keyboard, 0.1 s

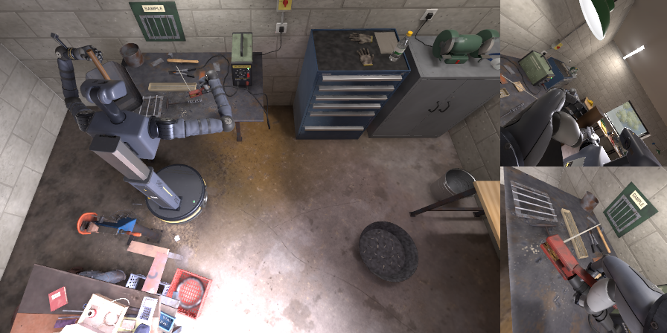R -318 1285 1157, 3 100 0, -68 1 73, 23, tips 17 27 124, 20 67 126, 4 63 125, -12 59 122, -27 61 109. L -840 906 1049, 67 -11 -74, -74 -3 -67, 21, tips 15 -28 124, 21 -64 125, 4 -65 125, -13 -64 122, -27 -61 109. Base. Camera 2280, -1 91 41, 100 1 0

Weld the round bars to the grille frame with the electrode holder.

R> a13 r11 w4 k1 q4 l1 x15 L> d13 f5 s5 e3 l1 x15
